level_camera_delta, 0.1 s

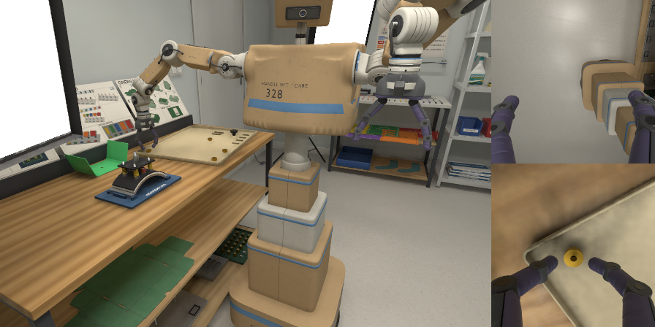R -498 449 1345, 0 100 0, 77 0 64, 36, tips 0 -26 146, 0 26 147. L 327 200 616, 0 100 0, -89 0 45, 126, tips 0 75 146, 0 -74 147. Base. Camera 485, -1 38 93, 100 2 0

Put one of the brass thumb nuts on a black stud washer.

R501514500500500500501t500500500i500500500 L500500500 B500500500
